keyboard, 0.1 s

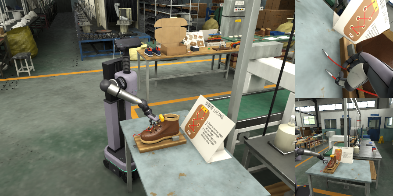R 52 922 1380, -2 100 -6, 93 0 -38, 6, tips 14 26 90, 15 53 92, 6 37 62, -8 34 55. Base. Camera 968, 0 44 90, 100 1 0

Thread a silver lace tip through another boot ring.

> d1 f10
